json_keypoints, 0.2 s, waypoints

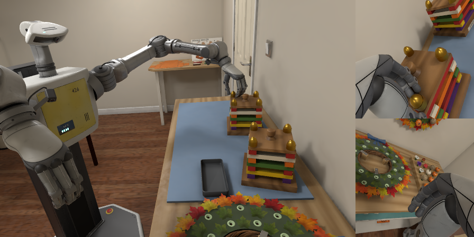R 544 -341 260, 0 0 -100, 98 -17 0, 30, tips 15 28 134, 25 73 135, 7 74 135, -11 74 132. L 636 546 171, -2 1 -100, -95 31 2, 36, tips 14 -24 134, 25 -76 135, 7 -76 135, -11 -77 132. Base. Camera 928 -536 558, -46 79 -42, 88 47 -8
{"right": {"points": [543.9, -340.4, 380.3, 519.5, -336.5, 260.3, 568.4, -345.1, 260.4], "thumb": [14.8, 27.6, 133.8], "index": [24.9, 73.3, 135.5], "middle": [6.6, 73.6, 135.5], "ring": [-11.4, 74.3, 131.6]}, "left": {"points": [637.7, 544.6, 291.0, 609.1, 554.4, 171.5, 662.3, 536.9, 170.5], "thumb": [14.3, -24.2, 133.5], "index": [25.1, -76.4, 135.1], "middle": [6.5, -76.4, 135.1], "ring": [-11.5, -77.0, 131.7]}, "base": [0.0, 0.0, 0.000]}

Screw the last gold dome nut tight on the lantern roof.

{"right": {"points": [543.8, -340.3, 380.4, 519.3, -336.4, 260.4, 568.6, -345.1, 260.5], "thumb": [14.7, 27.7, 133.8], "index": [24.9, 73.2, 135.5]}, "left": {"points": [636.5, 544.0, 290.9, 608.2, 541.7, 170.9, 664.5, 546.0, 170.8], "thumb": [14.3, -24.2, 133.4], "index": [25.0, -75.9, 135.2]}}
